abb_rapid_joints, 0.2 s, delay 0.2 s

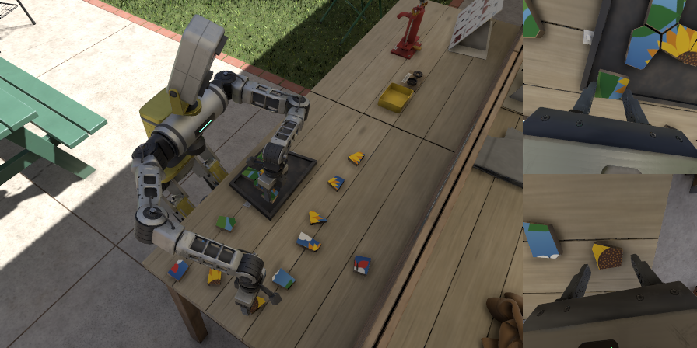R joints 109 48 -121 65 -72 81 5, 537 -391 49, 0 0 -100, 12 -99 0, 73. L joints 87 9 -79 92 88 -100 76, 404 -30 71, 0 -1 -100, 12 99 -1, 48. Torso joints 265. Base. Camera 785 -747 1173, -32 54 -78, 86 51 0
T_ROB_R: MoveAbsJ [108.9,47.9,-120.8,65.0,-71.6,80.8,5.0], vmax, fine, tool0;
T_ROB_R: g_MoveTo 72.7;
T_ROB_L: MoveAbsJ [87.5,9.1,-79.4,92.2,87.7,-99.9,75.6], vmax, fine, tool0;
T_ROB_L: g_MoveTo 47.7;
Set_torso [264.8];
Set_base [0.0,0.0,0.0];

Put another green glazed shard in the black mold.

T_ROB_R: MoveAbsJ [109.2,47.9,-120.8,65.0,-71.6,81.1,5.1], vmax, fine, tool0;
T_ROB_L: MoveAbsJ [87.1,20.3,-78.6,114.0,91.5,-100.6,46.8], vmax, fine, tool0;
T_ROB_L: g_MoveTo 39.4;
Set_torso [262.2];
Set_base [-0.1,0.1,0.0];
